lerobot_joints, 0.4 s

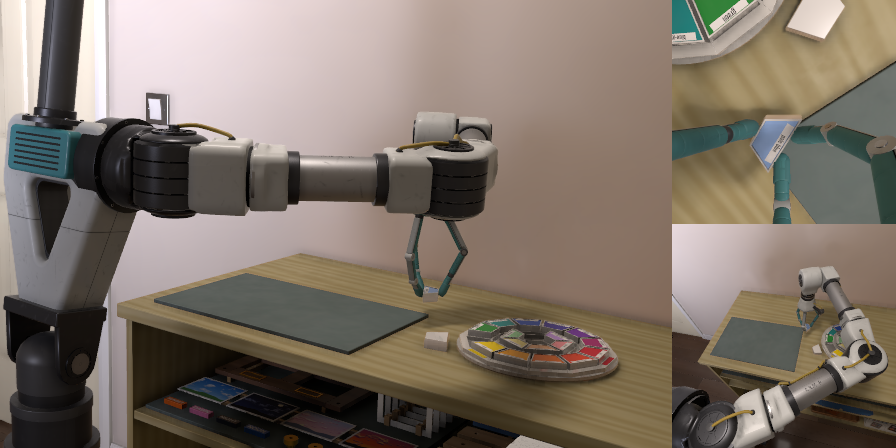R joints 97 55 -84 83 -91 96 91, 603 -309 68, 0 0 -100, -46 89 0, 28, tips 0 -32 199, 13 6 199, -13 5 199. Torso joints 257. Base. Camera -776 -1071 494, 80 56 -19, 58 -81 4
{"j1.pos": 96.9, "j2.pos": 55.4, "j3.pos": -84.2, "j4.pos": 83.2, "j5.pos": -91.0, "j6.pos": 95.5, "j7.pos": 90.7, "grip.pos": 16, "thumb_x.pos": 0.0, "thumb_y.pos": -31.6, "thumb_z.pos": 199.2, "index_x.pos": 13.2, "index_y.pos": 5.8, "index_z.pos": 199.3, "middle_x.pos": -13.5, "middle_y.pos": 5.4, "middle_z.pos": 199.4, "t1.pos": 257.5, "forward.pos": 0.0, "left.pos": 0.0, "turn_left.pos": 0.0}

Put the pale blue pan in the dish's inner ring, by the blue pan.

{"j1.pos": 96.7, "j2.pos": 59.6, "j3.pos": -83.3, "j4.pos": 74.4, "j5.pos": -92.8, "j6.pos": 95.9, "j7.pos": 115.8, "grip.pos": 7, "thumb_x.pos": 0.0, "thumb_y.pos": -27.3, "thumb_z.pos": 198.3, "index_x.pos": 11.6, "index_y.pos": 3.0, "index_z.pos": 198.6, "middle_x.pos": -11.5, "middle_y.pos": 2.5, "middle_z.pos": 198.5, "t1.pos": 257.5, "forward.pos": 0.0, "left.pos": 0.1, "turn_left.pos": 0.0}
